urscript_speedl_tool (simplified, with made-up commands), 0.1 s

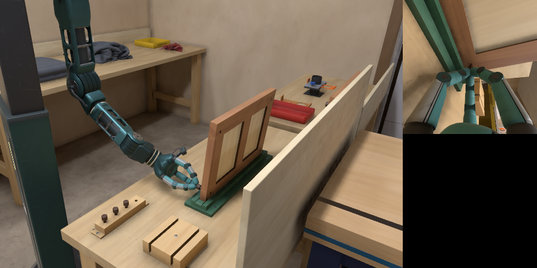R -8 592 881, 79 17 -60, -33 -70 -63, 0, tips 0 -7 153, 7 4 153, -7 4 153. Base. Camera 1422, 1 43 90, 100 -3 0

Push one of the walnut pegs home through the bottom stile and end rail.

speedl(in_tool([0.008, 0.003, 0.031, 0.00, 0.00, 0.00]), a=5)
rq_move(255)
set_thumb([0.000, 0.000, 0.000])
set_index([0.000, 0.000, 0.000])
set_middle([0.000, 0.000, 0.000])
set_base([0.000, 0.000, 0.00])
